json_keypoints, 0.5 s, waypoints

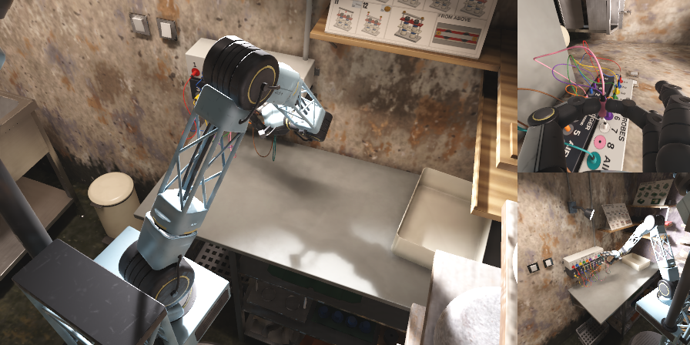R 692 144 364, 16 94 -31, 1 31 95, 5, tips 0 -16 156, 30 96 176, 0 12 159, -30 96 175. Base. Camera -249 -486 1239, 59 37 -72, 52 -85 -2
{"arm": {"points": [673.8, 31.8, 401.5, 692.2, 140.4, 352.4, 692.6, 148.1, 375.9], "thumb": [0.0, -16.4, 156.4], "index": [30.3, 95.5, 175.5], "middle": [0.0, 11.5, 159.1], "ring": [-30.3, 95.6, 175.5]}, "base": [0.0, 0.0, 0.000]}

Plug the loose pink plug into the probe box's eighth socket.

{"arm": {"points": [763.0, 38.1, 362.4, 774.5, 155.3, 337.3, 773.8, 157.9, 357.1], "thumb": [0.0, -0.2, 146.9], "index": [30.3, 95.5, 175.3], "middle": [0.0, -15.5, 140.6], "ring": [-30.3, 95.6, 175.3]}}
